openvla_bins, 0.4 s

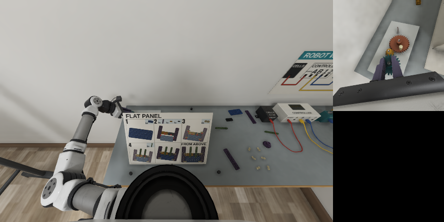R -242 8 775, 57 20 80, 54 64 -55, 17. Base. Camera 685, 0 -65 -76

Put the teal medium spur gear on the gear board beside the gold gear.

129 129 130 128 128 128 1 128 128 128
